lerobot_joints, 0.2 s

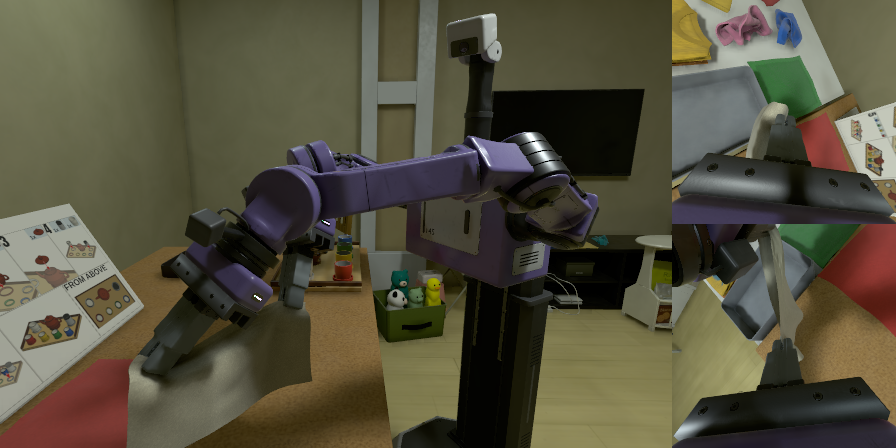R joints 107 -22 77 29 -46 -71 -129, 632 213 192, 37 43 -82, 38 -88 -29, 2. L joints 118 21 41 48 -50 -46 -116, 805 287 196, 71 3 -70, 37 -87 34, 2. Torso joints 676. Base. Camera 809 675 410, -46 -86 -22, -88 48 -1
{"right_j1.pos": 107.1, "right_j2.pos": -21.5, "right_j3.pos": 77.5, "right_j4.pos": 28.7, "right_j5.pos": -46.4, "right_j6.pos": -71.3, "right_j7.pos": -129.1, "right_grip.pos": 2, "left_j1.pos": 117.8, "left_j2.pos": 20.9, "left_j3.pos": 41.2, "left_j4.pos": 47.7, "left_j5.pos": -50.0, "left_j6.pos": -46.4, "left_j7.pos": -116.2, "left_grip.pos": 2, "t1.pos": 675.9, "forward.pos": 0.0, "left.pos": 0.0, "turn_left.pos": 0.0}

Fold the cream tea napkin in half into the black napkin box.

{"right_j1.pos": 107.3, "right_j2.pos": -20.9, "right_j3.pos": 77.5, "right_j4.pos": 29.6, "right_j5.pos": -46.4, "right_j6.pos": -71.3, "right_j7.pos": -129.0, "right_grip.pos": 3, "left_j1.pos": 117.7, "left_j2.pos": 20.5, "left_j3.pos": 41.1, "left_j4.pos": 47.5, "left_j5.pos": -50.1, "left_j6.pos": -46.3, "left_j7.pos": -115.9, "left_grip.pos": 1, "t1.pos": 675.9, "forward.pos": 0.0, "left.pos": 0.0, "turn_left.pos": -3.0}
